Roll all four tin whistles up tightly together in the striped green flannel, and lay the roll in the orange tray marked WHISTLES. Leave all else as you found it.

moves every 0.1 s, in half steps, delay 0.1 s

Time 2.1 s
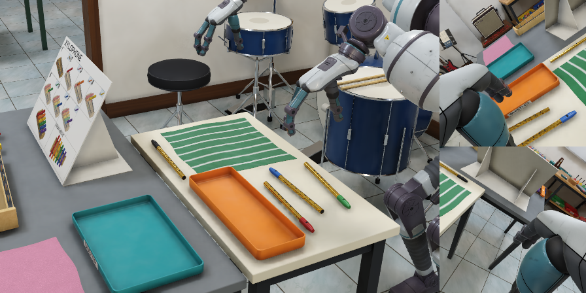C528 R505668744500600500410501456119t521486652i530630654m506630655e614595831 L558658584500600500590500544119t522514652i530370654m506370654e663644522

hold
hold
hold
E502501
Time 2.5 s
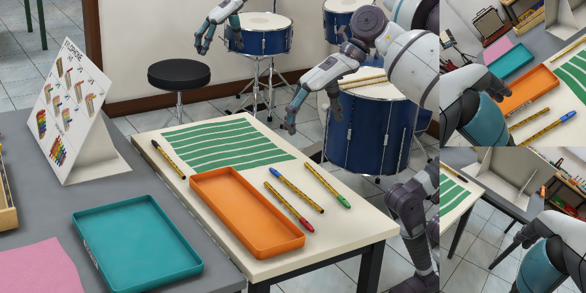C528 R505667744500600500410500456119t521486652i530630654m506630655e614595831 L559658584500600500590500544119t522514652i530370654m506370654e663644522

E518504
E545510
E570516
E577518
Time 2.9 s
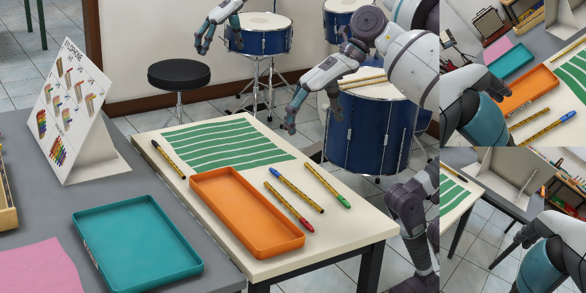C528 R506667744500600500410500456119t521486652i530630654m506630655e614595831 L559658584500600500590500544119t522514652i530370654m506370654e663644522

E561514
hold
hold
hold
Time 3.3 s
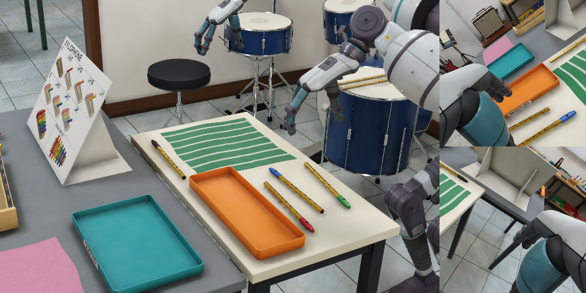C528 R506667744500600500410500456119t521486652i530630654m506630655e614595831 L559658584500600500590500544119t522514652i530370654m506370654e663644522

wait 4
Li499500500m500503500
Li497500500m500524497
Li494500500m501557479
Li493500499m502568451
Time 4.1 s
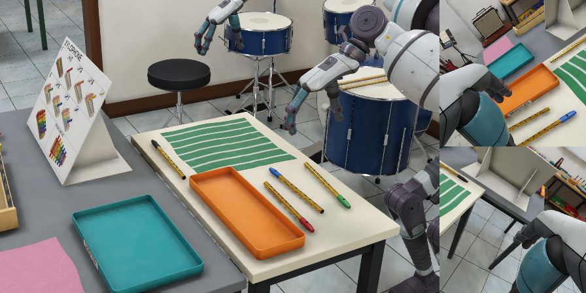C528 R506667744500600500410500456119t521486652i530630654m506630655e614595831 L559658584500600500590500544116t522514652i528371653m506384653e663644522

Lm502549445
Lm502521460
hold
Lm500501494
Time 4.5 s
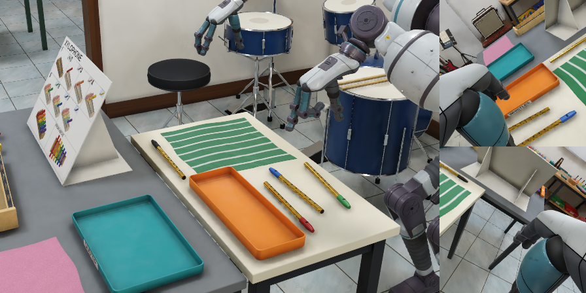C528 R506667744500600500410500456119t521486652i530630654m506630655e614595831 L559658584500600500590500544083t522514652i522374654m508445596e663644522

Lm500500498
Ri499500500m500497500
Ri497500500m500476497
Ri494500499m501442479
